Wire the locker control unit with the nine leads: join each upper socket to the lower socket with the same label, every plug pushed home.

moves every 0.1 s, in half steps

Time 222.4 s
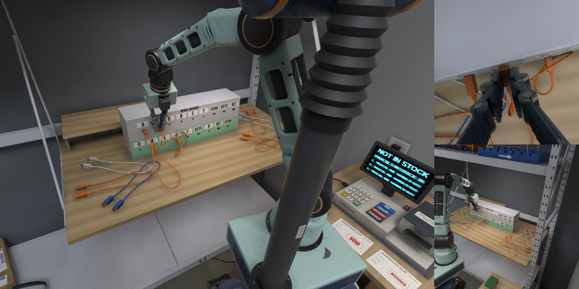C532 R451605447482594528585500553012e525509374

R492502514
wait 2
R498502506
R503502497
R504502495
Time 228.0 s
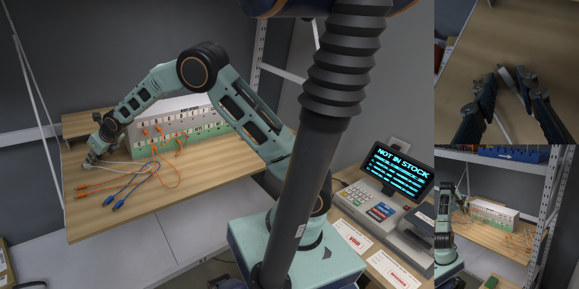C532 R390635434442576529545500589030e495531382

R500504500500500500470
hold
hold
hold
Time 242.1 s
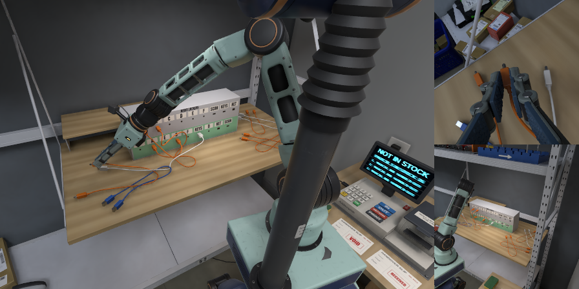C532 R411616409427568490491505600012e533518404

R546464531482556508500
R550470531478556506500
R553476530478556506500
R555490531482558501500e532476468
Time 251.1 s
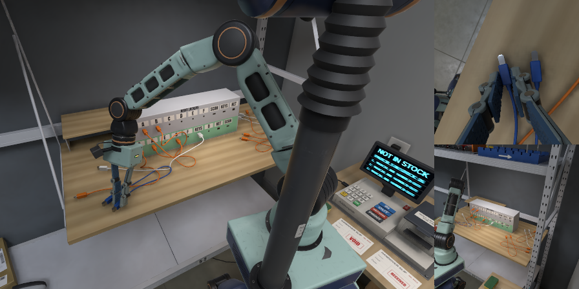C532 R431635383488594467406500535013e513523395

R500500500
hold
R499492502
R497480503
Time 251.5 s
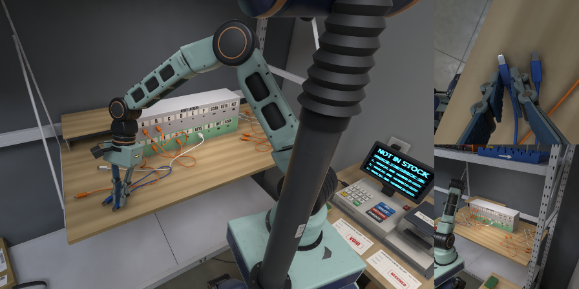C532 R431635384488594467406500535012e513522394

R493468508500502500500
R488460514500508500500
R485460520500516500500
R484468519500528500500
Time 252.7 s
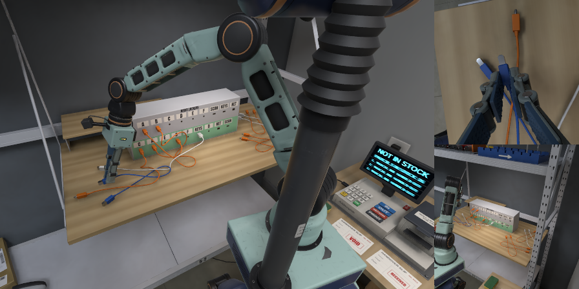C532 R421623396473594479440501580012e515518388

R480514522500536500500e488502487
R482520523500536500500
R483528521502530501500
R484538517502518501500
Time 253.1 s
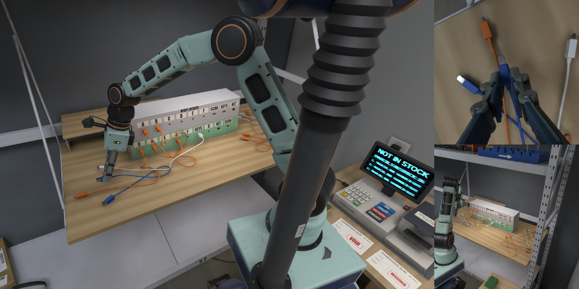C532 R417627402468594488466500594012e512519386

R488540514500510500500
R492534510
R496522505
R499508502
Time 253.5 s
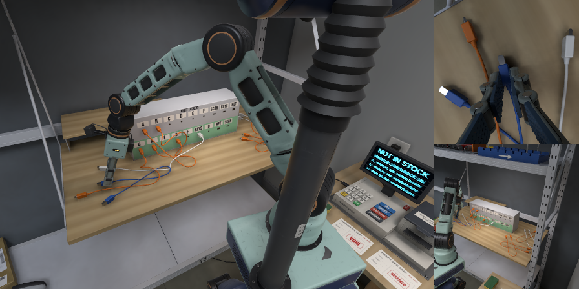C532 R414634404467594489470500595012e508522388

hold
hold
hold
R500502500500500500518
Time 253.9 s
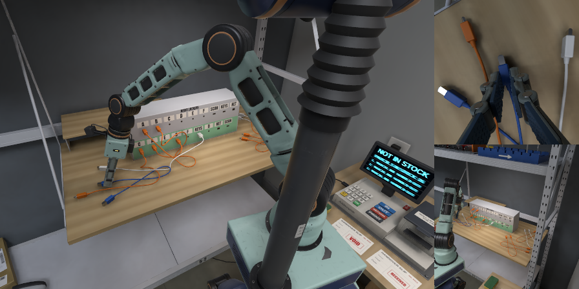C532 R415635404467594489470500595012e508522388

hold
R500500500
hold
hold
hold
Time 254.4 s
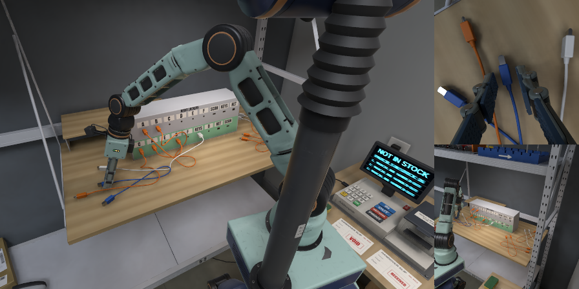C532 R415635404467594489470500595030e508522388

R500490500
R500470500
R497448497500498500500
R489432489499496502500
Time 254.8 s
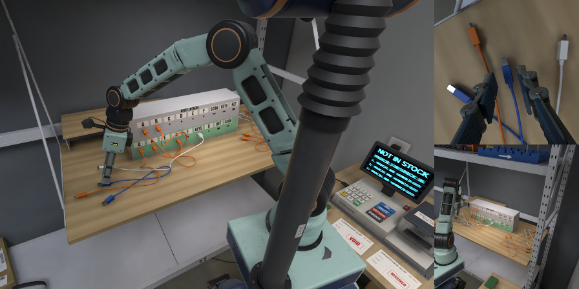C532 R414626404467594489469500595030e510521386

R474430474499494504500
R455438456498488506500
R443462445499484504500
R444496447501486496500
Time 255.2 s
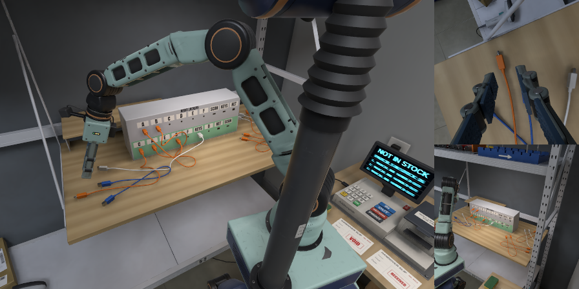C532 R404616394466593485460500592030e509520384

R458520459502490494500
R476530475501494496500
R492524493
R498512499
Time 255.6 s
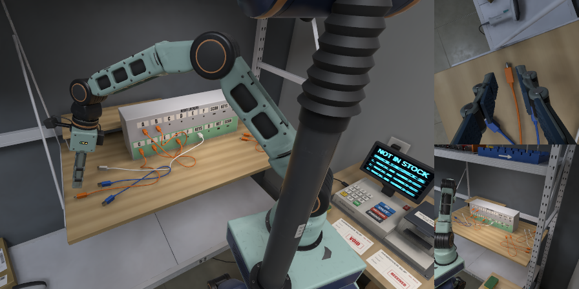C532 R400621390469594485457500590030e502525383

hold
hold
hold
R502522501500504500500
R502544501500508500500
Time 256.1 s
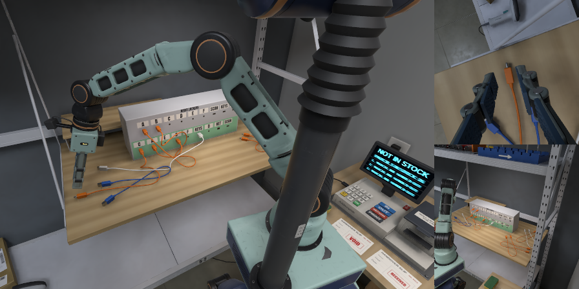C532 R400621390469594485457500590030e502526383

R503554499500508500500
R503546499
R502536501
R499524502
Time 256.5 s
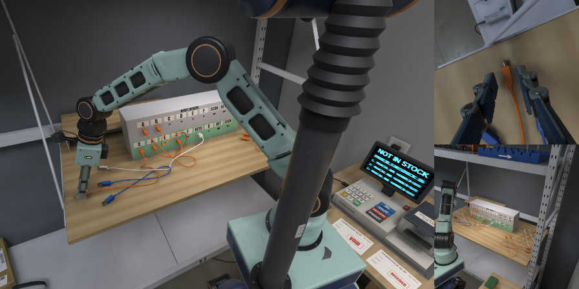C532 R400633390468594487461500592030e499528384

R500516500
R500510500
hold
hold
R500502500500500500470
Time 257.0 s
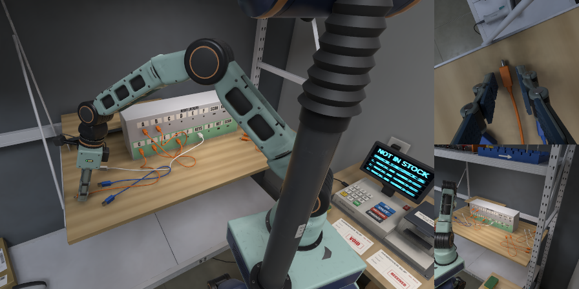C532 R400635390468594487461500592030e499529384

hold
hold
hold
hold
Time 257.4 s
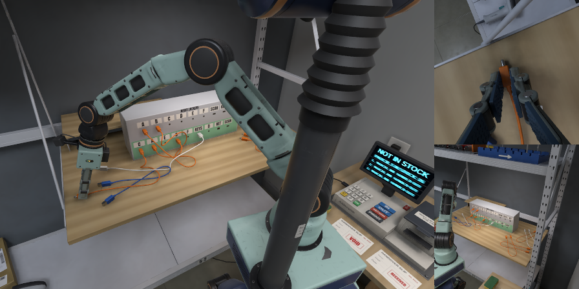C532 R400635390468594487461500592012e499529384

hold
R500498500
R499488502
R499476504
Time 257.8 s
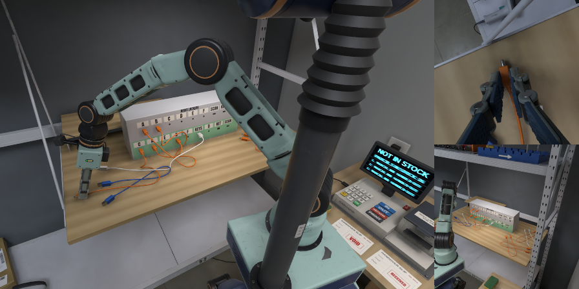C532 R400634390468594487461500592012e499529384

R495462507
R490452513500502500500
R481440527500510500500
R471436540498520499500
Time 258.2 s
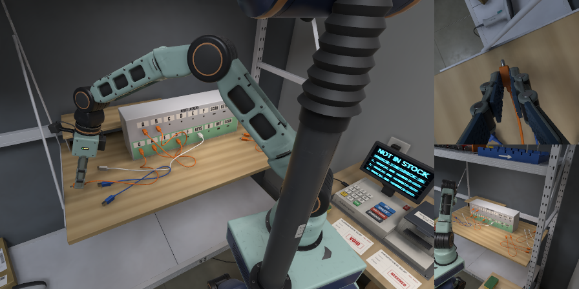C532 R398624393468594488464500593012e500527383

R461448553498526499500
R454472561500528500500
R451498569502530501500
R452520565502530501500
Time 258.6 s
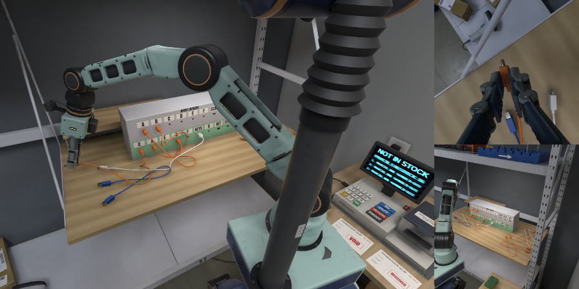C532 R389617407467594494484501599012e494534385

R459546555502528501500
R468564543501522503500
R478564528501512503500
R487550516
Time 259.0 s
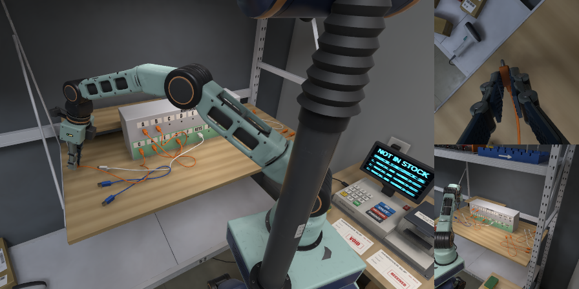C532 R382629416466594499500501600012e487545387

R494538509
R497526503
R499512502
hold
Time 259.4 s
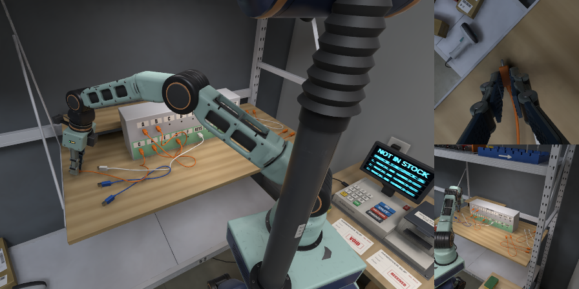C532 R381634417466594500500500600012e485548388

hold
R501500498
hold
hold
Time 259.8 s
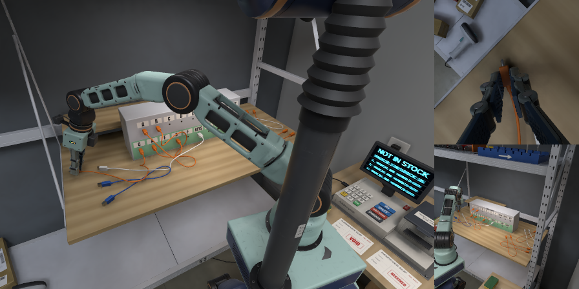C532 R381635417466594500500500600012e485548388

R495494507500502500500
R491490511500506500500
R491492511500510500500
R494498510500516500500
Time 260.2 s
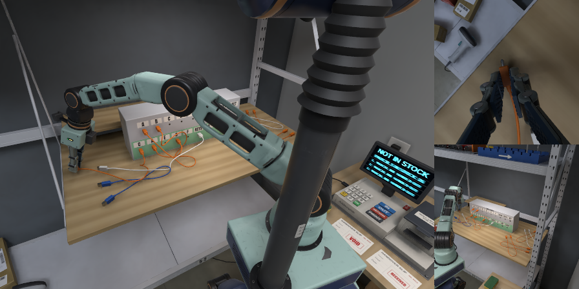C532 R380633419466594501504500600012e484549388

R494500510500524500500
R493498512500530500500
R493498512500532500500
R491500511500532500500
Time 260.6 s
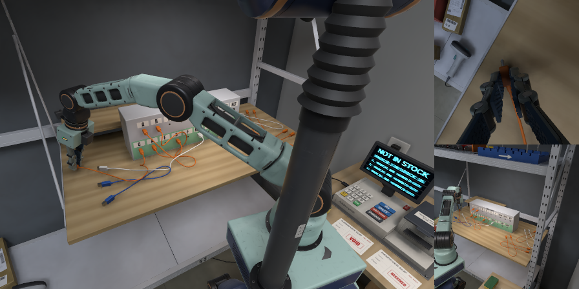C532 R378633422467594509528501596012e482551385

R493502512502532501500
R493500512502530501500
R493500512500524500500
R492502510500520500500
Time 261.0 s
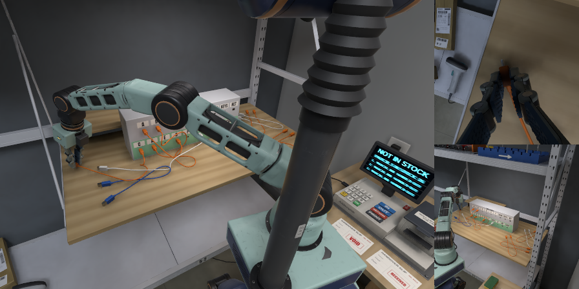C532 R377633425470594515547501588012e480554382

R494508510500512500500
R493508512500506500500
hold
hold
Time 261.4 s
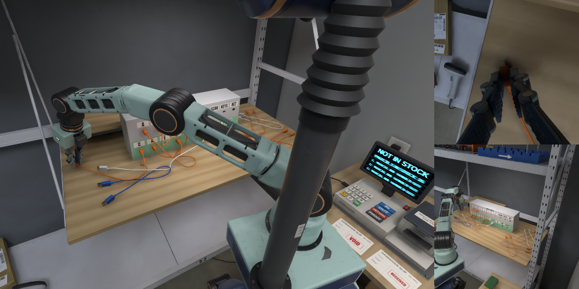C532 R376634426470594517550501586012e478559383

hold
hold
R497500501500500500518
hold
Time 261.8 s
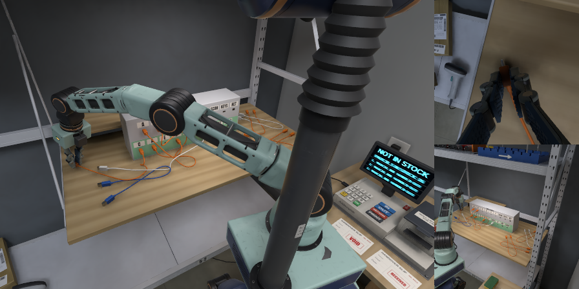C532 R375634426470594517550501586013e478559383

R500500500
hold
R500498500
R500482500
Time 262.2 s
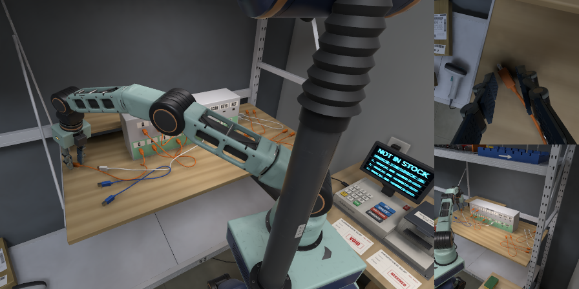C532 R375634426470594517550501586030e478559383

R503462499
R517444494500496500500
R530436490499488502500
R540436486497478503500
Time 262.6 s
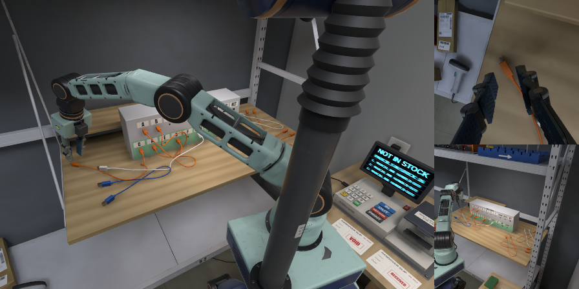C532 R380622425468594515545501589030e482550382

R543446485495472502500e548426504
R543454483494468504500
R544458481494466504500
R547462480494466504500
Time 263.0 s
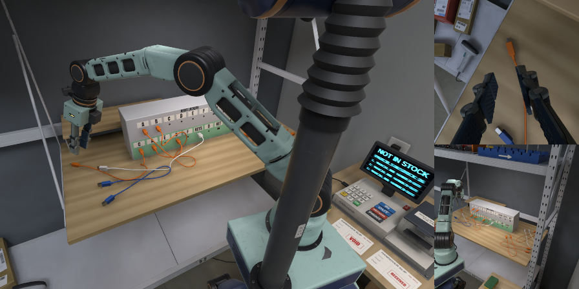C532 R389612421463593503522506597030e493534384

R548466478493466506500
R551476475495468507500
R556486473499468508500
R553498470501468509500
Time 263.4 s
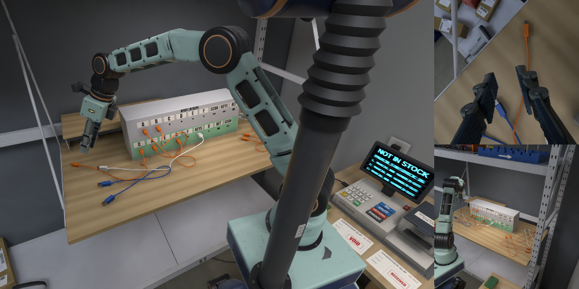C532 R401607415457590492497508600030e507523386

R551508469503468508500
R547520469506468507500
R545528469506468507500
R544540470505474504500
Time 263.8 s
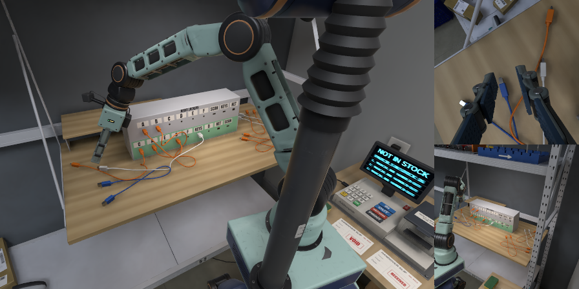C532 R411612408455588486474502596030e517517388

R541546473504482501500
R526542483503490499500
R513536490
R505522498500500500500
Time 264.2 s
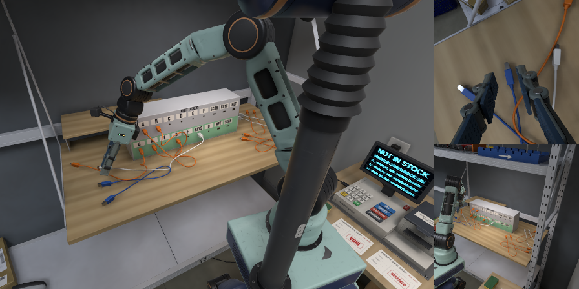C532 R415620405456588484468500595030e519516389

hold
hold
hold
R498504499498500506500
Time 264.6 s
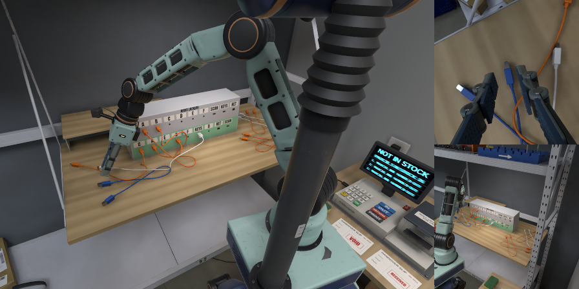C532 R415621405455588484468500595030e519516389

R499508497494502515500
R500514500492502525500
R500518500490504530500
R502528501489504532500
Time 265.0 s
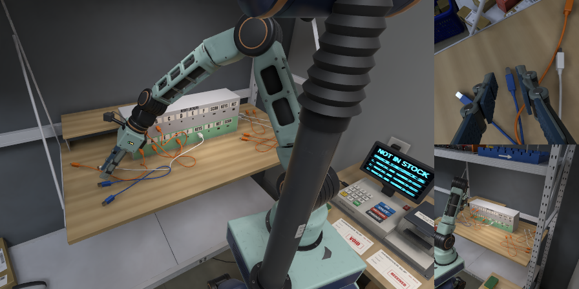C532 R415625404439577481470500595030e525518397

R502534501490504530500e553554614
R502534501491502522500e541562603
R500536500495502513500e524558579
R498532499e510544549
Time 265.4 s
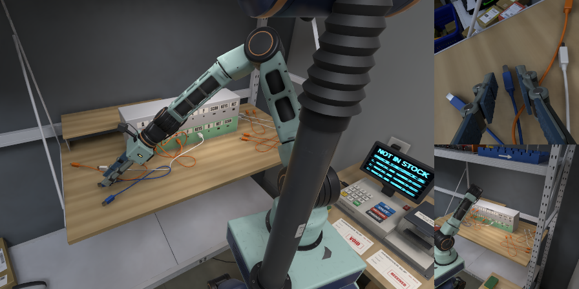C532 R416632405429567479472500596030e533529418

R501524498
R501516498
R500510500
hold
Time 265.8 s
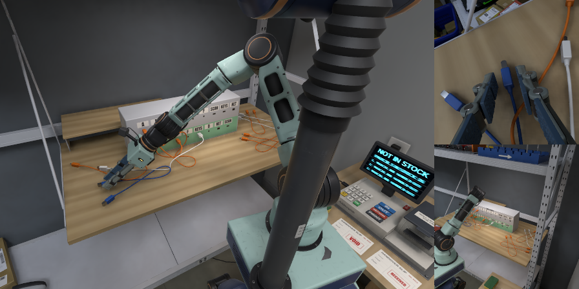C532 R416635404428567479472500596030e533533422

hold
R500504500500500500470
hold
hold
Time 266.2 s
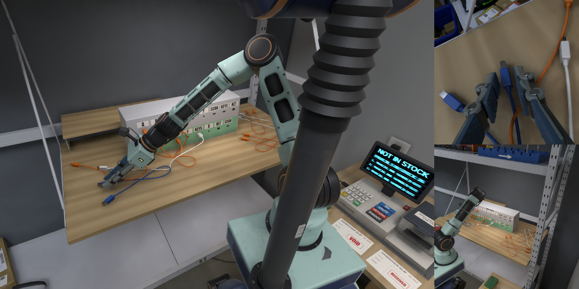C532 R415635405428566479472500596018e534534422

R501502498
hold
hold
hold
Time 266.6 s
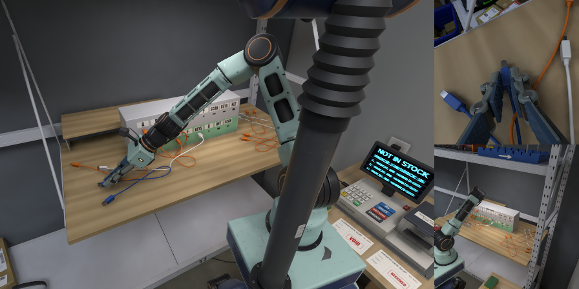C532 R416635404428566479472500596012e534534422

hold
R508498490
R519494480
R529486471
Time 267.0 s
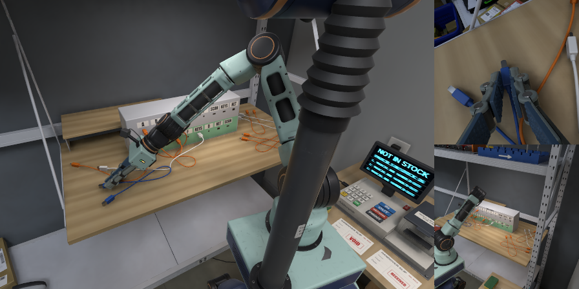C532 R418635401428567479472500596012e535533422

R537478467500502500500
R543460479502514501500
R548446498504528500500
R549448511509542499500
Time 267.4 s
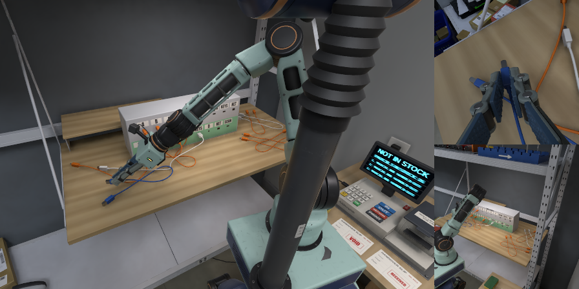C532 R428625399426567492487498599012e546526418

R547458517513552501500e538462464
R546464521517556500500e515456448
R547466523519556497500e489442416
R544468524520558493500e470436393
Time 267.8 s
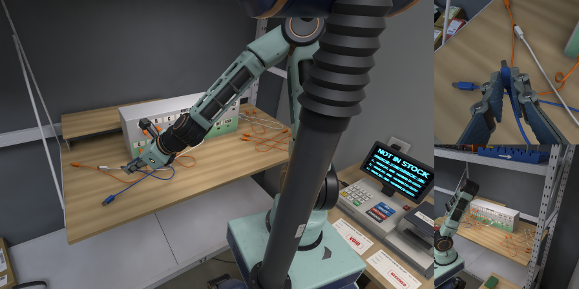C532 R438617403431566530527485595012e550516406

R542468523522558489500e459448393
R544468524520556487500e456466411
R544468524519556486500e452486442
R544468524517558485500e443504475
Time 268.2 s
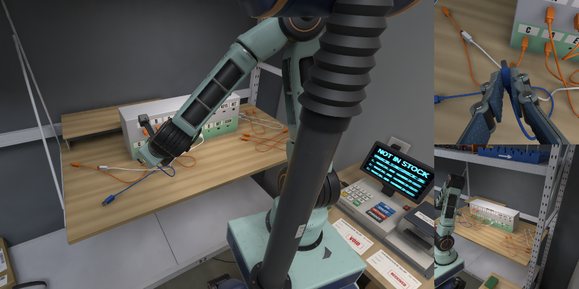C532 R447612407453565560557471577012e541508388

R547470523516558483500e438514494
R552470525515554480500e442518505
R561468531513550473500
R574468541513540467500
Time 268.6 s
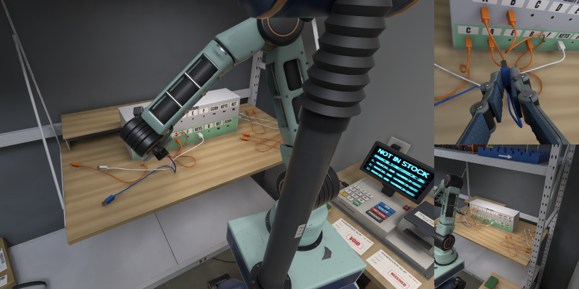C532 R459605412491562578576454546012e531511387

R584470549510528463500
R592476556509526463500
R590488560506526459500
R585504562504524458500e484522539
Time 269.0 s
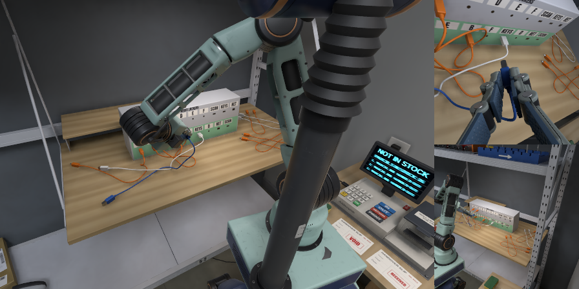C532 R478600423523556579567432529012e531511388

R582514565502522458500
R581526567502516458500
R573534566503508460500
R570542567506494457500e475530535
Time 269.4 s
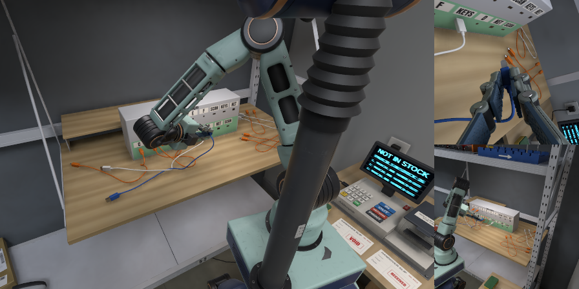C532 R498606439550542576542412521012e527517399

R564548567510482459500e471528525
R557550566516470461500
R550550570518460466500e469536529
R542554573519456473500e468540530
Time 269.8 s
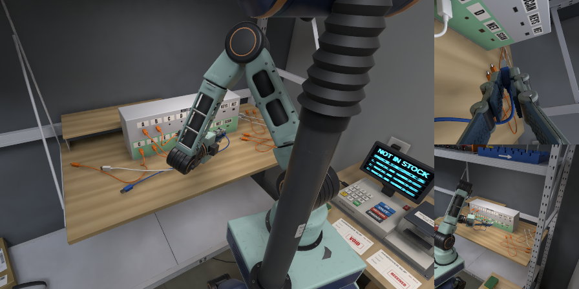C532 R509615452542521588514402516012e520525405

R533556574517454483500
R519556570510462491500
R506550561505476498500
R494538547502486501500
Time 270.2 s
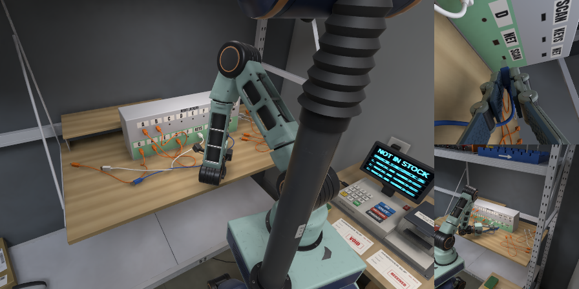C532 R514628469518508598501400508012e517536415

R488526534
R491512518
hold
hold
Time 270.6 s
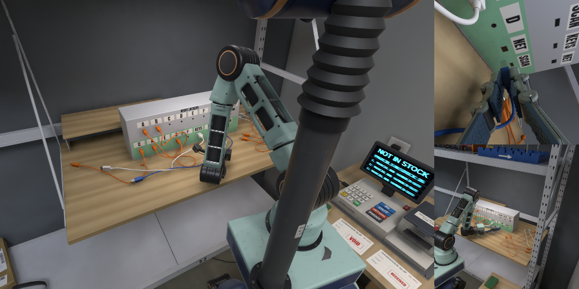C532 R513630472516508598502400508012e516539417

hold
R494498515501500498500
R489496528
R487496527
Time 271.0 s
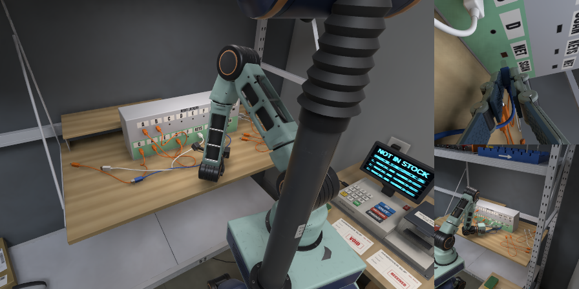C532 R511629476517508598501400508012e517538417

R491498518
R493500512
R493500512
R493500512
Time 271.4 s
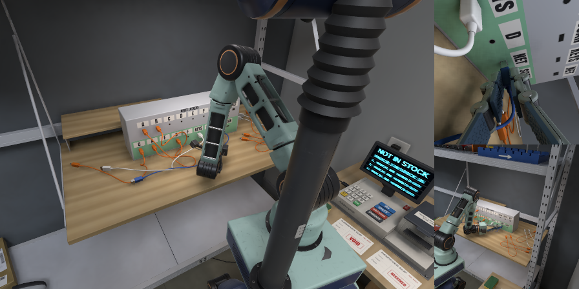C532 R510629479517508598501400508012e517538417

R494502510
R494502510498498499500
hold
hold
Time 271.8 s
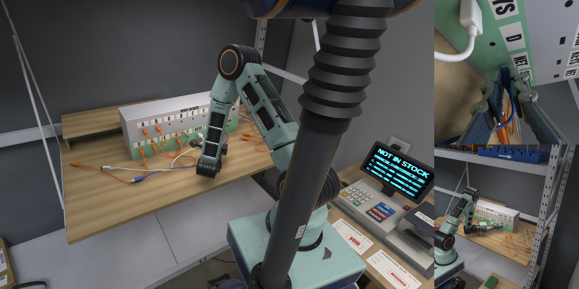C532 R509629479516508598500400508012e517538417

hold
R493502512e506502507
R489502517
R487502523
